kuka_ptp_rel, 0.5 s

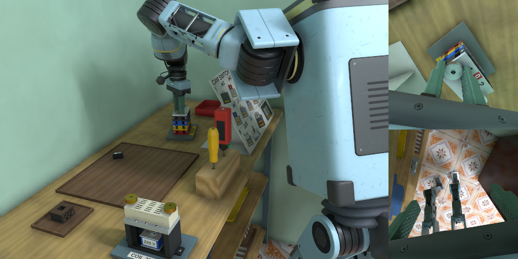R joints 101 37 -56 131 -77 116 -85, 330 -157 301, 0 0 -100, 0 -100 0, 110. L joints -41 139 28 86 120 -55 133, 526 391 119, -3 2 -100, 93 36 -2, 26. Torso joints 459. Base. Camera -723 545 572, 91 -15 -39, -18 -98 -4

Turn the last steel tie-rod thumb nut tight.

R: PTP_REL {A1 -0.11, A2 0.20, A3 -0.67, A4 -0.09, A5 -0.34, A6 -0.49, A7 -0.33}
L: PTP_REL {A1 -4.53, A2 -4.25, A3 8.56, A4 -0.35, A5 -7.07, A6 -4.63, A7 -52.83}
L: GRIP(22.6)
SET_torso({t1 1.7})
